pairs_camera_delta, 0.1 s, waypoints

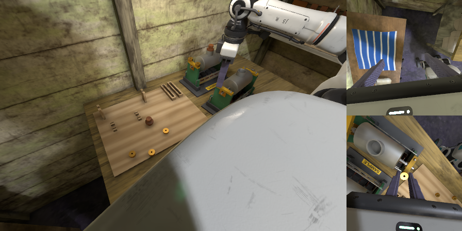R 196 -140 596, 0 65 76, -40 70 -59, 26. L -561 218 124, 0 64 77, 69 -55 46, 128. Base. Head -46 50. Camera 530, 0 -64 -77

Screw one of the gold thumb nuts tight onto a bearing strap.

R: position x=-1 y=+0 z=+0 rotation rx=+0.0 ry=-0.1 rz=-0.2 grip=+7 | L: position x=+0 y=+0 z=+0 | base forward=+0 left=+0 turn_left=+0.0 | head pan=+0.3 tilt=-0.1
